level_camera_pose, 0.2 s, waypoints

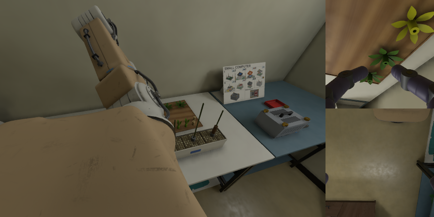R 381 309 -185, 0 100 0, -23 0 97, 126, tips 0 -74 146, 0 74 147. L -43 483 623, 36 87 34, -69 0 72, 29, tips 0 23 146, 0 -22 146. Base. Head 77 40. Camera 616, 0 65 76, 100 0 0
R595577204500600500477500597126t500500500i500500500 L489621406536587534431500572029t500500500i500500500 B500500500 E500500

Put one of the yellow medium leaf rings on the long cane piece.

L479625411528587541417500556029
